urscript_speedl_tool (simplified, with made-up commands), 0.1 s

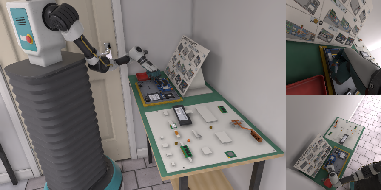R 35 623 1420, 7 100 -5, 87 -8 -48, 1, tips 17 35 106, 19 58 108, 7 44 69, -10 41 61, -21 40 55. Base. Camera 642, -3 46 89, 100 7 0

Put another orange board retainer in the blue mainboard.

speedl(in_tool([0.005, 0.006, 0.007, 0.00, 0.00, 0.00]), a=5)
rq_move(255)
set_thumb([0.000, 0.000, 0.000])
set_index([0.000, 0.000, 0.000])
set_middle([0.000, 0.000, 0.000])
set_ring([0.000, 0.000, 0.000])
set_little([0.000, 0.000, 0.000])
set_base([0.000, 0.000, 0.00])
